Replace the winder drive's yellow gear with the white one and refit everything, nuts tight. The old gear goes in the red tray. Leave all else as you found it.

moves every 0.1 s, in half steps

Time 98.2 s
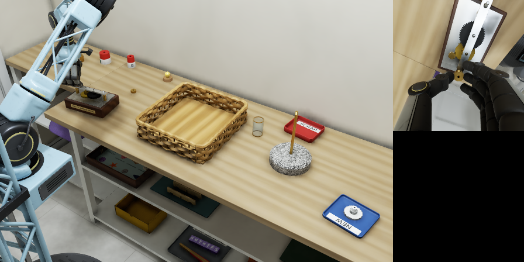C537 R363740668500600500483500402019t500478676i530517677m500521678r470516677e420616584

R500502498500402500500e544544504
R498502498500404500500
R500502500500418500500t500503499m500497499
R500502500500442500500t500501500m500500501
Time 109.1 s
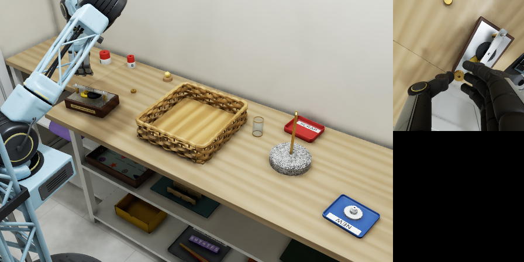C537 R374732679500600500486500401020t500478675i530517677m500522678r470517677e424621585

R529500533500608500500
R529500531500606500500
R529500531500606500500e469486511
R530500529500608498500e469488513
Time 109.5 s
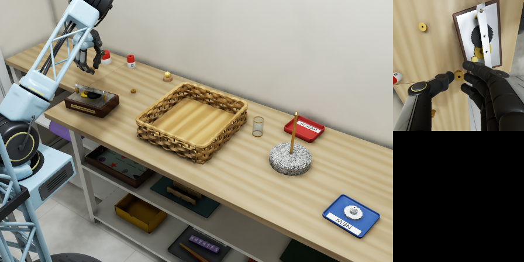C537 R380732686499600500422499437020t500478675i530517677m500522678r470517677e417617587

R529504531500608498500
R527506531500606500500
R528512529502606500500
R528516529500606500500t500504499m500493498
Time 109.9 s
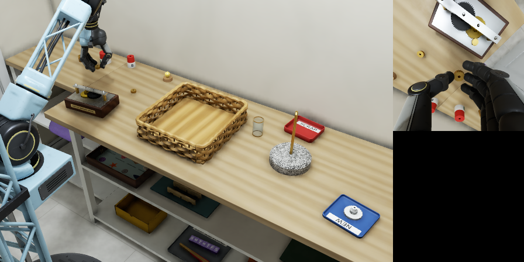C537 R386734692499600500400499507020t500478675i530517677m500522678r470517677e410616590

R524520524500604500500
R520526522500604500500e470508521
R518530520500602498500e472508522
R517532516500602500500
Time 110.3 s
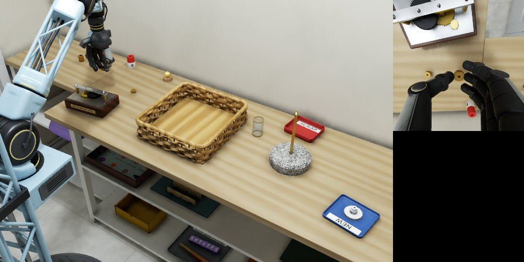C537 R390739697500600500430500572020t500478675i530517677m500522678r470517677e404618595

R513534515500602500500
R513540511500602500500
R509544511500602500500
R509550509502602500500
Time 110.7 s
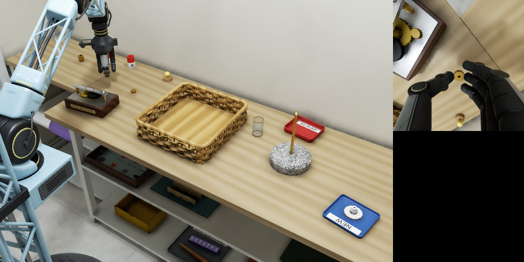C537 R392745699499600500485500599020t500478675i530517677m500522678r470517677e397620600

R505560507502590498500
R504572504500570500500t500504499
R502568502500542500500t500502500m500497499
R504552500500518500500t500499500m500501500
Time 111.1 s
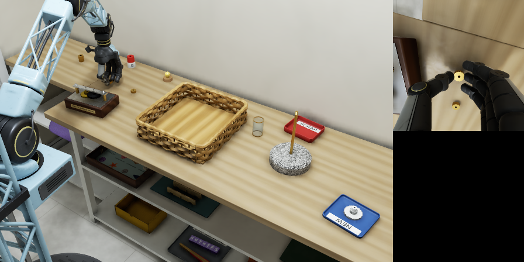C537 R394760701499600500544501590021t500478676i530517677m500522678r470517677e392625606

R500526500i500501500r500501500
R498512500m500501500
Rt500499500i500502500m500501500r500502500
Rt500498500i500503500m500502500r500503500
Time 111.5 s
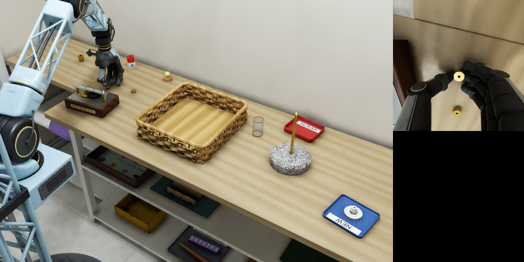C537 R394763701500600500545500589023t500477676i530518677m500523678r470518677e392627607

Rt500493500i500508500m500506500r500507500
Rt500492500m500507500r500507501
Rt500492500i500506501m500507500r500506501
R500496500t500494500i500504501r500504501
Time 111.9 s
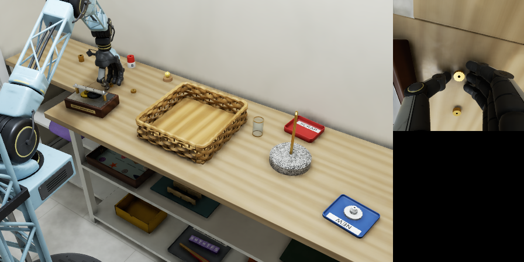C537 R394763701500600500545500589035t500470676i530525677m500529678r470525678e392627607

R500472500t500495500
R500440498502500500500t500499500i500500501m500499500r500501500e502468476
R497404490506500499500i500499500m500500499e498436454
R494384475512500497500t500504499i500498499m500498499r500498499e494412433
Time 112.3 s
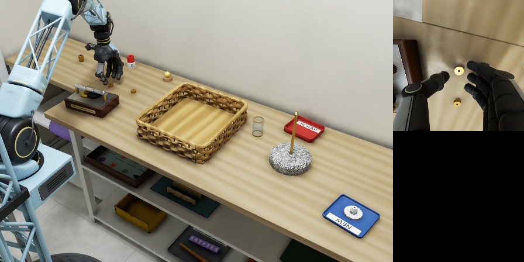C537 R393753700500600502545498589040t500467676i530527678m500531678r470527678e392620602

R486386457514502497500t500501500i500499500m500499500r500499500e493400417
R480406436514502497500t500504500m500496500e490402409
R472438413m500496501
R463464392500500500500t500501500i500499500m500500501
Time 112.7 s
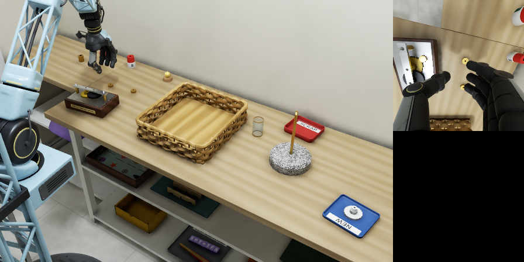C537 R390734688502599512545489588034t500470676i530526678m500528678r470526678e389600585

R459490380492500501500t500504499i500498499m500499500r500498500
R459506378486500503500t500500501i500500499r500500501
R463520396486500503500t500501501i500501500m500498500
R474532427490500501500r500501500
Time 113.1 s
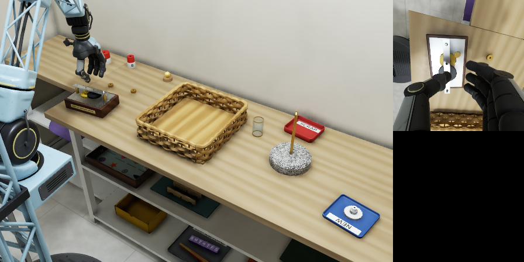C537 R381733665502600506545494589032t500471676i530525678m500527678r470525678e384590573

R485532461m500499500
R495518484
hold
hold
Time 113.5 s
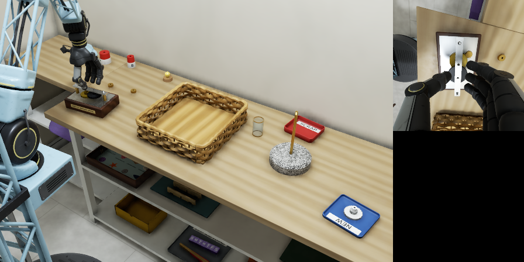C537 R380737660502600504545496589031t500472676i530526678m500526678r470526678e383590573

hold
R500508502
R500512502
R500520502
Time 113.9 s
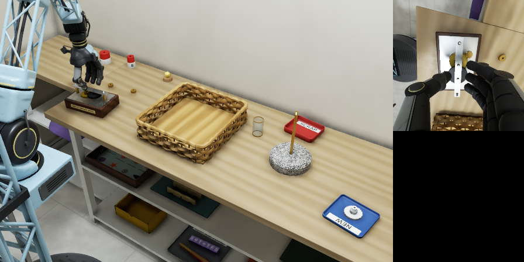C537 R380738660501600504545496589031t500472676i530526678m500526678r470526678e384590574

R500522500t500503500i500498500m500498500r500498500
R500524500t500506500i500495500m500495500r500495500
R500522500
R500518500t500506500i500495500m500495500r500495500
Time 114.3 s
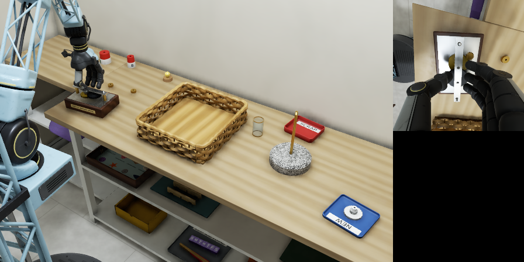C537 R380742660501600503545496589025t500475676i530523678m500523678r470523678e384592576

R500512498t500506500i500495500m500495500r500495500
R500506500t500506500i500495500m500495500r500495500
R500502500t500506500i500495500m500495500r500495500
Rt500502499i500499500m500499500r500499500
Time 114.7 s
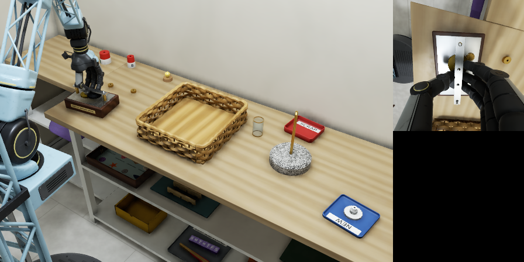C537 R380744660501600504545496589014t500480677i530518679m500518679r470518679e384593577

Rt500507497i500498499m500498499r500497499
Rt500512495i500495498m500495498r500495498
Rt500516493i500492497m500492497r500493497
hold
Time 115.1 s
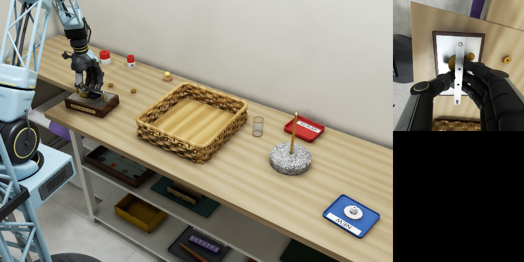C537 R380744660501600503545496589013t500482676i530518678m500518678r470518678e384593577

Ri500492497m500492497r500492497
hold
R500488500
R500468500
R505452507
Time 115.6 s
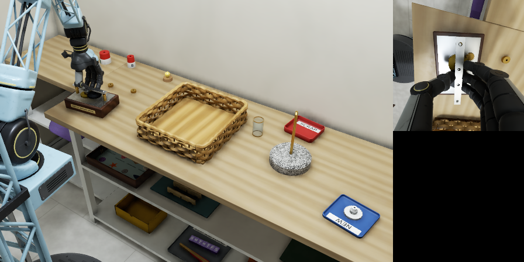C537 R380742660501600503545496589013t500482676i530518678m500518678r470518678e384592576

R515450517
R535462539498500500500
R556476567e536528527
R573492587
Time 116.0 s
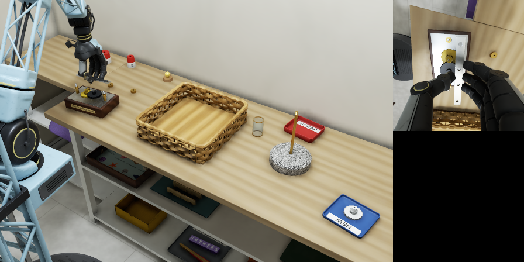C537 R386734667502600503545497589013t500482676i530518678m500518678r470518678e386592575

R582502598
R580518595
R574540589
R562572572
